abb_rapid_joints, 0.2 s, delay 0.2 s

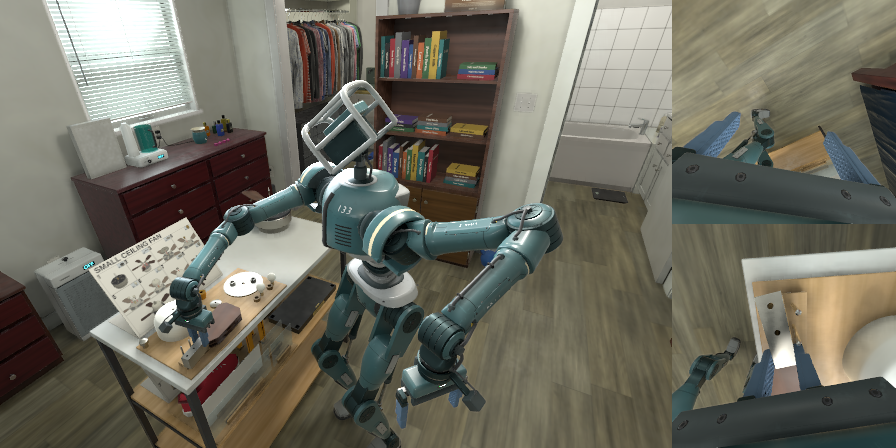R joints 78 10 -94 53 -97 78 3, 576 -76 65, 1 -1 -100, 66 -75 1, 26. L joints 46 128 -63 120 109 -69 75, 210 528 231, 1 -1 -100, 99 -16 1, 110. Torso joints 432. Base. Camera 559 822 906, -41 -77 -49, -87 49 -4
T_ROB_R: MoveAbsJ [77.5,10.0,-94.0,53.2,-97.1,78.1,3.3], vmax, fine, tool0;
T_ROB_R: g_MoveTo 26.4;
T_ROB_L: MoveAbsJ [45.9,128.4,-62.8,119.7,109.0,-69.1,74.9], vmax, fine, tool0;
T_ROB_L: g_MoveTo 110.0;
Set_torso [431.8];
Set_base [0.0,0.0,0.0];

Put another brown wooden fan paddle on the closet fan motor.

T_ROB_R: MoveAbsJ [80.1,11.3,-93.1,56.1,-96.1,80.7,4.6], vmax, fine, tool0;
T_ROB_R: g_MoveTo 0.0;
